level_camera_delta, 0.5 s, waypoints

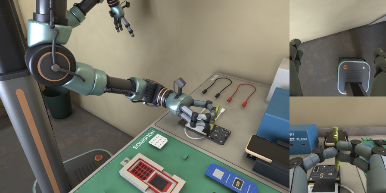R 195 319 423, 77 0 -63, -63 -2 -77, 0, tips 0 -10 130, 12 6 131, -12 6 131. L -106 238 1104, 31 93 21, 55 0 -84, 126, tips 0 75 145, 12 -74 147, -12 -74 147. Base. Camera 398, 0 51 86, 100 0 0

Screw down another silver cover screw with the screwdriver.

R500493499500511500500t500516492i500483487m500481481 L500500500 B500500500
